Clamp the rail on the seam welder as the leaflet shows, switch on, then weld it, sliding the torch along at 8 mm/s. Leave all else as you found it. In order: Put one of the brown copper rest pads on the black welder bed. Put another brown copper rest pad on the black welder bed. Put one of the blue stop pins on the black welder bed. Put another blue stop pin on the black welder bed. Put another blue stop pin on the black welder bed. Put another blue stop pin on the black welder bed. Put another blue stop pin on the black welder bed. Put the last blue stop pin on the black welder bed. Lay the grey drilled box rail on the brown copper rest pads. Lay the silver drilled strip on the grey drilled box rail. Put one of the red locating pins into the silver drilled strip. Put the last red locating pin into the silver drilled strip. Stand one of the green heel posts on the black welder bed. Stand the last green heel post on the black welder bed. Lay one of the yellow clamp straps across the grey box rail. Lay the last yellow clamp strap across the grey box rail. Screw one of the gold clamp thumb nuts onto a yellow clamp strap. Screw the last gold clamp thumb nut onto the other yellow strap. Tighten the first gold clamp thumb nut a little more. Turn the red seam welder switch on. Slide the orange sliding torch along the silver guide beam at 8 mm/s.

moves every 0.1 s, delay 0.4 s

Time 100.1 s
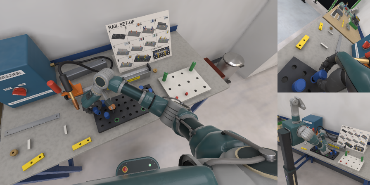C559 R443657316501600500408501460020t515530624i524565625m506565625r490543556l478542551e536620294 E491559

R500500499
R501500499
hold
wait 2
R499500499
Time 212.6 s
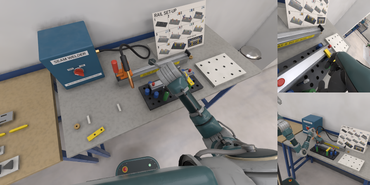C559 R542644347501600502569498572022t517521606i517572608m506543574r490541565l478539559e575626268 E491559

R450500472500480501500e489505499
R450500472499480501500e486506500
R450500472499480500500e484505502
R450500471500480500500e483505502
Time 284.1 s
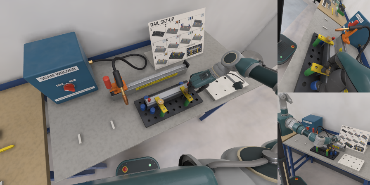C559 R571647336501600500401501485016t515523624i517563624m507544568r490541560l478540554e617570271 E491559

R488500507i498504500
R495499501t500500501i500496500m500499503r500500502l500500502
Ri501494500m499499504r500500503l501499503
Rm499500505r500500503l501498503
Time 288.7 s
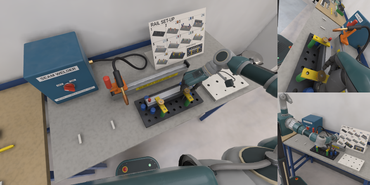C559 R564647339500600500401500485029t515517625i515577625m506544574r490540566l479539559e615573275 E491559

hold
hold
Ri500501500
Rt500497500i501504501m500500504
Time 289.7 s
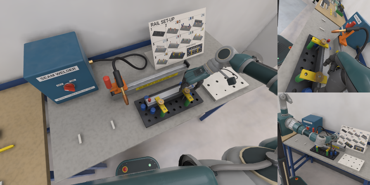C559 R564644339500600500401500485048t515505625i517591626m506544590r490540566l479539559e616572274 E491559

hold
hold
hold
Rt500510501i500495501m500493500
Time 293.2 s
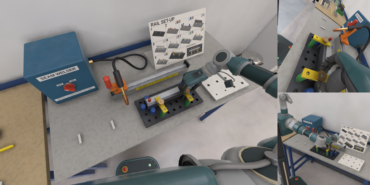C559 R564648339500600500401500486026t515524625i524564626m506564626r490540566l478539560e615573275 E491559

R499499499501537500500m499484493r500500497l501500497
R499499499501531500500t508531488r500500497
R499499499501524500500r500500497l500500498
R499499499500520500500t510531488r500500497l500500498
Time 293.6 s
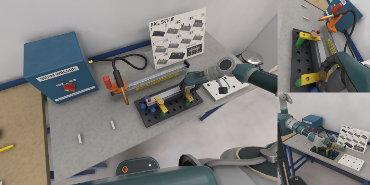C559 R564648339501600500404501529021t512527624i524563625m506564625r490540564l479539557e619567267 E491559

R499499499500520500500
R499499499500520500500t511532487r500501498l500501498
R499499499501519500500
R499499499500519500500
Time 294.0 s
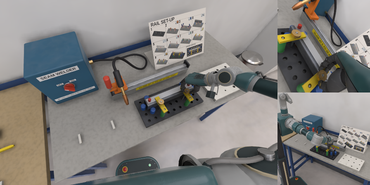C559 R564648339501600500425500566020t511528624i526562625m505564625r490540560l479539554e622562263 E491559

R499498499500519500500t512532487i495482493r499501499l500501499
R498499499500515500500
R499499499501511500500
R499498499501508500500t512532487r500501499l500501500
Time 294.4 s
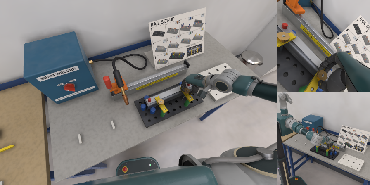C559 R564648339500600500444500583020t511528624i526562625m505564625r491541558l479540552e622561262 E491559

R499498499500507500500
R499499499500507500500
R499499499500507500500
R499499499500507500500t513532487r500501500
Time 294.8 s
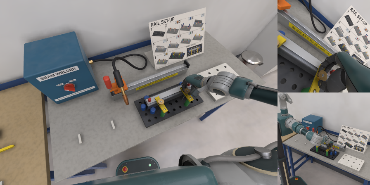C559 R564648339500600500462500592020t512528624i525562625m505564625r490541557l478541551e622561261 E491559

R499499499500507499500
R499499499500499500500
R499499499500497500500
hold
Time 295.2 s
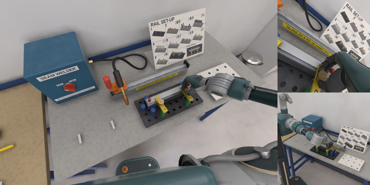C559 R564648339500600500470500595020t512528624i525562625m505564625r490542556l478542551e622562262 E491559

hold
hold
Rt510528489i496484494m500486494
R499498499t505512497i498493498m500494498
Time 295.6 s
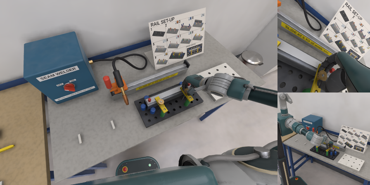C559 R564648339500600500471500596020t514528624i525562625m505564625r490543556l478542551e622562262 E491559

Rt500499500i501500500m500501500
R499496499t500499500i500501500
R499490498t500499500i500502500m500502500
R498484498500500500500t501499500i500502500m500502500
R496478497500496500500t501497500i500505500m500504500
R492477496500491500500t501492500i499511500m500509500r500498504l500499501
R488483494500485500500t500490500i499513500m501512500r500499503l501498505
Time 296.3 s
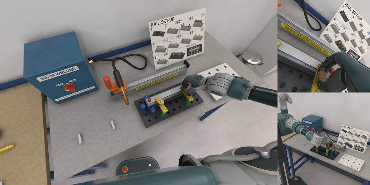C559 R564647339500600500472500596025t514525624i525564626m505566625r490543556l478542551e622562262 E491559

R485493493500482500500m501508500r500498507l500499504
R484498493500480500500t500496500l500499502
R483499493500479500500m500501500r500499505l501498503
R483499492500479500500r500500502
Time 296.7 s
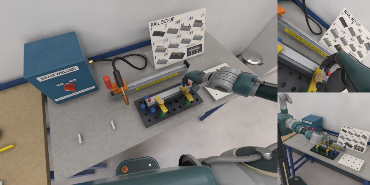C559 R562639339500600500464500593038t515520624i524572626m505573626r490542558l478541552e623558260 E491559

R483500492500480500500r500500502
R484500492500480500500l500500501
R484500492500480500500
R484500492500479500500l500501501
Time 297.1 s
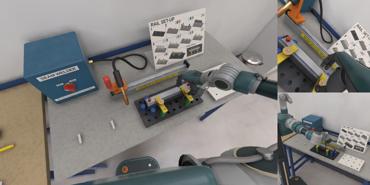C559 R556638336500600500440500580050t515514624i524579626m506579626r490540565l479538557e622558260 E491559

R483500492500479500500
R483500492500479500500l500501501
R483499492500480500500
R484499492500480500500
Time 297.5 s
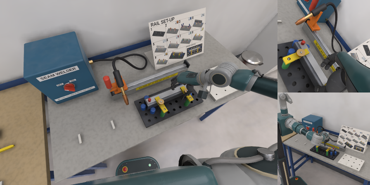C559 R550638333500600500420500560050t515514624i524579626m506579626r490540566l479538558e622561262 E491559

R484499493500480500500
R484500493500480500500
R483500493500480500500
R483500492499479500500
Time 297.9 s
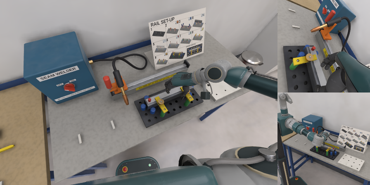C559 R544638331500600500407500536050t515514624i524579626m506579626r490540566l479539559e620566266 E491559

R484500492499479500500
R484500492500480500500e490511516
R484500492500480500500
R483501492500480499500
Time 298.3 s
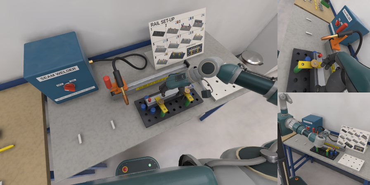C559 R538638328500600501400500508050t515514624i524579626m506579626r490540566l479539559e618571271 E491559

R484504493500481499500
R487511494500485500500
R492515496500489500500
R496511497
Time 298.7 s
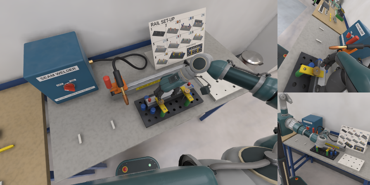C559 R532638325499600500402500480050t515514624i524579626m506579626r490540566l479539559e614576277 E491559

R498504498
hold
R499500498
hold
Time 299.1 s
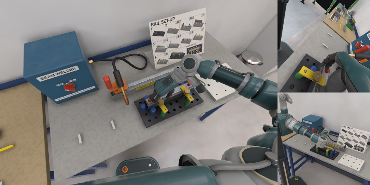C559 R528643324500600500408500461050t515514624i524579626m506579626r490540566l479539559e609582282 E491559

hold
R499504499t500503500i500496500m500497500
R500508498t500505500i500494500m500495500
R500511497t500505500i500494500m500495500
R500509497t500505500i500493500m500495500
R499506498t500504500i500493500m500495500
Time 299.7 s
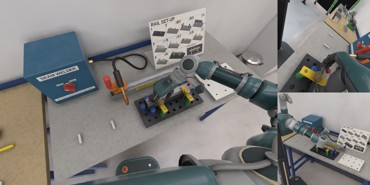C559 R527643323500600500408500461050t515514624i524579626m506579626r490540566l479539559e608582283 E491559

Rt500504500i500493500m500495500
Rt500504500i500493500m500494500
R499499499t500505500i500493500m500494500
Rt500505500i499498499m500494500
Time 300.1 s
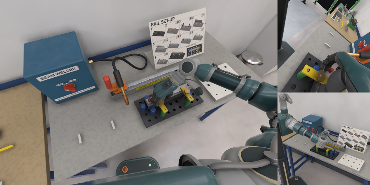C559 R528647323500600500408500461038t515519624i524572626m506573626r490540566l479539559e608584282 E491559

R499499499500501500500t500501500m500494500
R499499499500507500500t500502500i499497499m500499500
R499499499500514500500t501514497i499489498m500494497r500500499l500500499
R500500499500518500500t502527492i498484496m500489495r500500497l500500497
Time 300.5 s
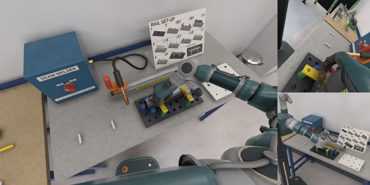C559 R528648323500600500408500461027t515524625i525565626m506566626r490540566l479539559e608584282 E491559

R500500499501519500500t503526491l501500497
R499500499501519500500t505526491i497485495m499488495r500500497
R499499499500519500500t506524492m499489495r500500497l501501498
R499499499500519500500t507527491i497484494m499488494r500500497l500500498
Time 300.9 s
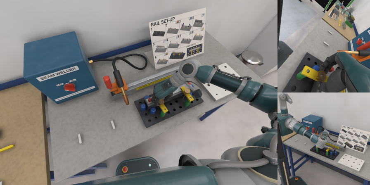C559 R528647323500600500405500469024t514524625i524563626m506563626r490540566l479539559e609583281 E491559

R499499499500519500500t506524492i497485495m500490495r500500497l500500498
R499500498501519500500r500500497l500500498
R499500498501519500500m500491496l500501498
R499499498501519500500r500501498l500501498
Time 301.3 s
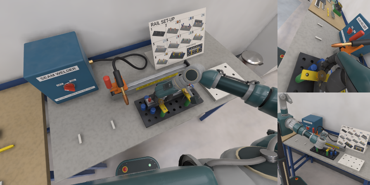C559 R528647323500600500400500495021t513527624i524563626m506563625r490540562l479540556e612581277 E491559

R499499498500519500500t507528490i497484494m499489495
R499500498500519500500t508531488i497482493m499487494r499501498l500501499
R499499498500519499500t508534486i497480492m500486493r499501499
R499499498500519499500t509533487l500501499
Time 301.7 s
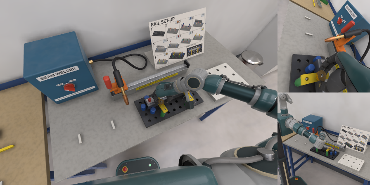C559 R528648323500600500402500521021t513526624i524563626m506562625r491540559l479540553e615578273 E491559

R498499498500519500500r500502499
R498499498500519500500
R498499498500519500500e500503497
R498499498500519500500t512534486
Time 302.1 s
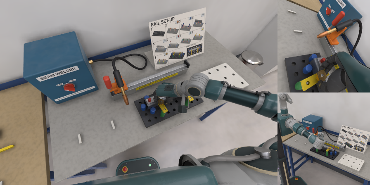C559 R528648323500600500411500546020t512527624i525563626m506562625r490541557l478541551e616577270 E491559

R498499498501519500500
R498499498501519499500
R498499499500520499500i495482493m498484493
R499499499500520500500
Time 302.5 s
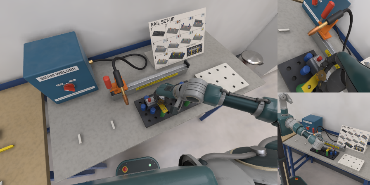C559 R528648323500600500426500567020t511527624i526562626m507562625r490543556l478542551e616579269 E491559

R499499499500519500500
R499499500501515500500
R499499500500510500500t511533487
R499499500500507500500
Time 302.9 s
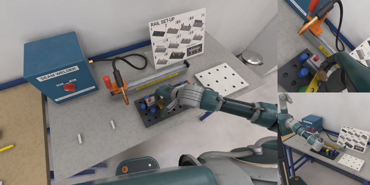C559 R528648323500600500445500584020t513527624i526561626m506564625r490543556l478542551e615583268 E491559

R499500499500499500500
hold
hold
hold
